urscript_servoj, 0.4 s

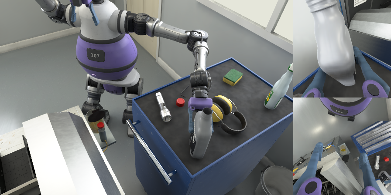R joints 143 2 -91 81 -37 99 -98, 303 56 1254, 0 0 -100, 0 100 0, 100. L joints 82 79 -79 77 70 -24 -161, 644 647 1065, 92 16 -35, 18 -98 1, 56. Torso joints 197. Camera 1166 556 1746, -67 -16 -72, -24 97 1
servoj([2.5010, 0.0405, -1.5905, 1.4079, -0.6497, 1.7206, -1.7094]) # right
rq_move(0) # right
servoj([1.4322, 1.3752, -1.3873, 1.3375, 1.2261, -0.4220, -2.8033]) # left
rq_move(113) # left
set_torso([0.197])

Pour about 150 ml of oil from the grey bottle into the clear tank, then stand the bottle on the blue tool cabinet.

servoj([2.4966, 0.0439, -1.5925, 1.4047, -0.6547, 1.7238, -1.7156]) # right
servoj([1.4417, 1.3749, -1.3812, 1.3408, 1.2188, -0.4409, -2.8050]) # left
rq_move(137) # left
